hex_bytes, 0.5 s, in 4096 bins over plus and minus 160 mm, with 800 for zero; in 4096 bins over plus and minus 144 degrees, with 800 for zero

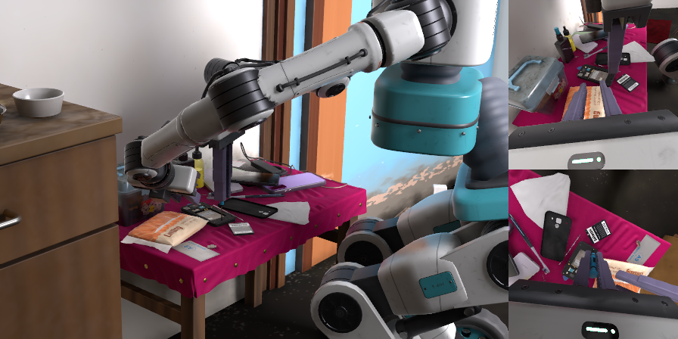R -54 632 1696, 0 100 1, -39 1 -92, 13. L -127 625 1650, 25 57 78, 95 0 -30, 30. Base. Camera 706, 1 32 95, 100 -2 0

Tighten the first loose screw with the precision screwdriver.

7F18238017FB804B79FFF800800800800800800C44800800800
